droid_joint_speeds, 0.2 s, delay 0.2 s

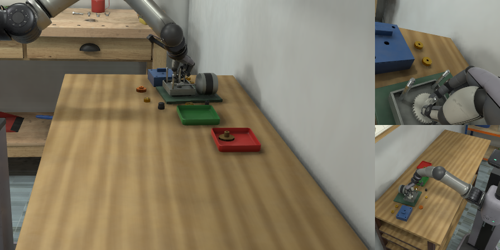R joints 151 46 -90 89 84 -62 -92, 175 -633 55, 20 21 -96, 71 -71 -1, 2, tips 13 29 105, 13 50 106, 6 38 53, -8 36 47. Torso joints 714. Base. Camera -1633 -618 549, 94 -3 -34, -1 -100 4

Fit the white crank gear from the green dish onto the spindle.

[0.00, 0.01, -0.01, -0.01, 0.00, -0.01, 0.00, 0.95, -0.004, -0.057, 0.016, -0.006, 0.057, 0.016, 0.000, 0.000, 0.000, 0.000, 0.000, 0.000, 0.000, 0.000, 0.000, 0.00]
